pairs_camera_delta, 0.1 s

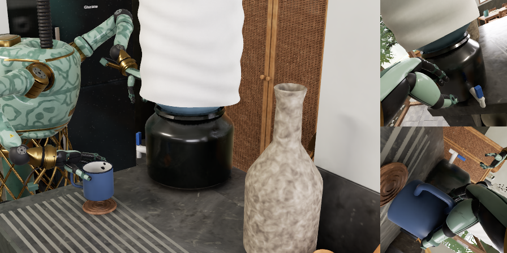R -253 119 1509, 91 39 -17, 31 -34 89, 73, tips 12 -8 104, 18 77 106, 4 78 106. L -169 -91 1846, 1 99 -16, -86 9 50, 29, tips 13 -18 105, 17 -60 106, 4 -61 105. Camera 735, 1 -94 -34

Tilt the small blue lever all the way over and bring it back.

R: position x=+0 y=-1 z=+0 rotation rx=-0.1 ry=+0.1 rz=-0.1 grip=-15 thumb thumb_x=+0 thumb_y=+25 thumb_z=+3 index index_x=-1 index_y=-19 index_z=+0 middle middle_x=+0 middle_y=-11 middle_z=-1 | L: position x=+0 y=+0 z=+0 grip=+1 thumb thumb_x=+0 thumb_y=+0 thumb_z=+0 index index_x=+0 index_y=+0 index_z=+0 middle middle_x=+0 middle_y=+0 middle_z=+0
